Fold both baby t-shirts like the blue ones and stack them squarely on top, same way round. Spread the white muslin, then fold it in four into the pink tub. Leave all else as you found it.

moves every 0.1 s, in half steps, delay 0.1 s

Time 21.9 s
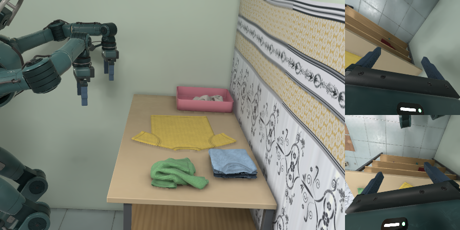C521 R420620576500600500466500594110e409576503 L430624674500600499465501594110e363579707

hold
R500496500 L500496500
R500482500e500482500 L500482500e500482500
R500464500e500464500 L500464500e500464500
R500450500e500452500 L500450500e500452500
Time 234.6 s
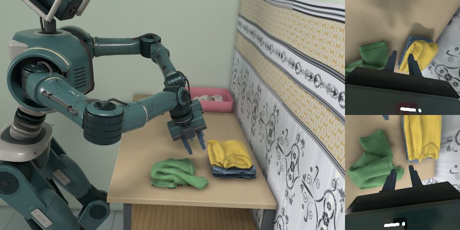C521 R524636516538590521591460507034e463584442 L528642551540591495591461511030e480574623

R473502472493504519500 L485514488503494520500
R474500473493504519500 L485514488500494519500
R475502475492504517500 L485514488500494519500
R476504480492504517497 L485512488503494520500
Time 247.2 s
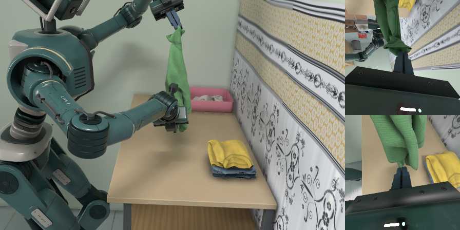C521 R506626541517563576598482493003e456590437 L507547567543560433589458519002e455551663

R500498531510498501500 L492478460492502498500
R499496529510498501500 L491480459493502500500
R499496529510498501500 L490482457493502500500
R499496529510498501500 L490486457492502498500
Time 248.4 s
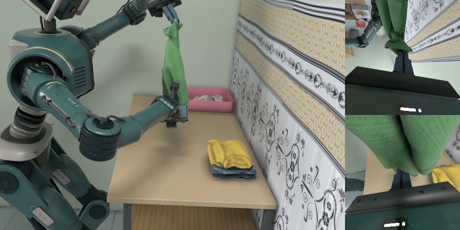C521 R506625553514552584599485493003e461594442 L504540550542552426589459521002e460546654

B500503500
B500510500
B500518500
B500525500
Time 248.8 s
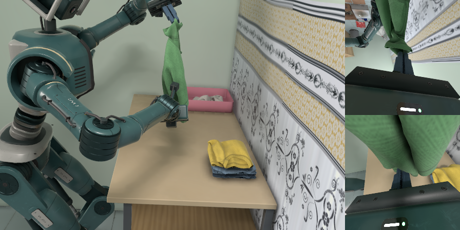C521 R506625554514552584599485493003e461594444 L504540551542552426589459521002e460546656

B500530501
B500533501
B501534501
B501534500
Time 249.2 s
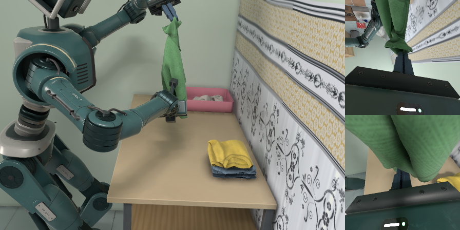C521 R505625568514552584599485493003e460594459 L503540566542552426589459521002e459546671

B500531500
B500526500
B500521500
B500514500
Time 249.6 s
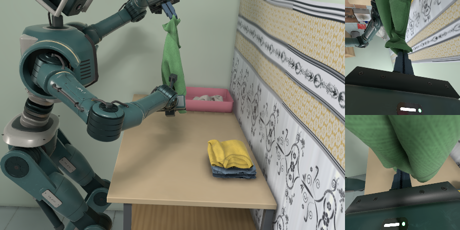C521 R505625579514552584599485493003e460594469 L502540577542552426589459522002e458546681

hold
hold
hold
hold
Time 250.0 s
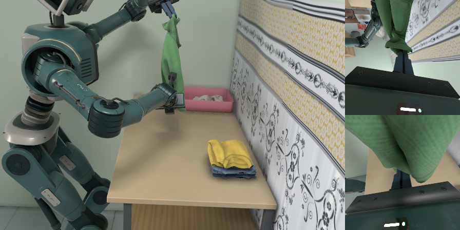C521 R505625583514552584599485493003e460594472 L502540581542552426589459522002e458546684

hold
hold
hold
hold
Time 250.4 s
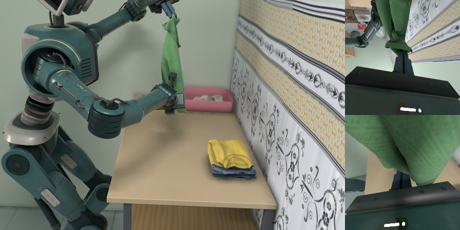C521 R505625583514552584599485493003e460594472 L502540580542552426589459521002e458546684

hold
hold
hold
hold
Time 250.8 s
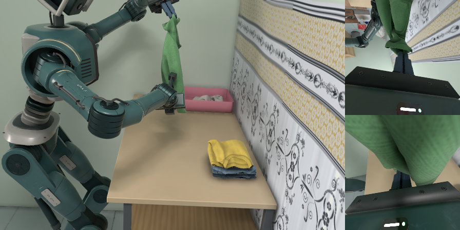C521 R505625583514552584599485493003e460594472 L502540580542552426589459521002e458546684

hold
hold
hold
hold
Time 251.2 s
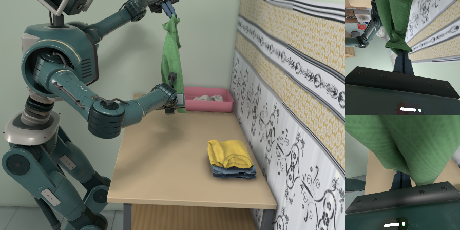C521 R505625583514552584599485493003e460594472 L502540580542552426589459521002e458546684

hold
hold
hold
hold
